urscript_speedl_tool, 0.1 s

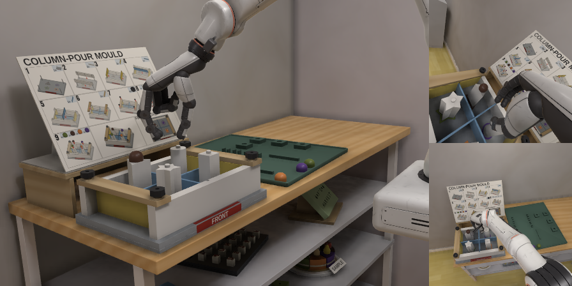R -118 238 1131, -1 100 0, -99 -1 14, 36, tips 22 38 176, 34 95 178, 9 95 178, -14 57 94, -31 55 85. Base. Camera 426, -1 23 97, 100 4 0

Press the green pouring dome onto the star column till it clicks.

speedl(in_tool([-0.166, -0.178, 0.053, 0.02, -0.03, -0.10]), a=5)
rq_move(187)
set_thumb([0.000, 0.000, 0.000])
set_index([0.000, 0.000, 0.000])
set_middle([0.000, 0.000, 0.000])
set_ring([0.000, 0.000, 0.000])
set_little([0.000, 0.000, 0.000])
set_base([0.000, 0.000, 0.00])
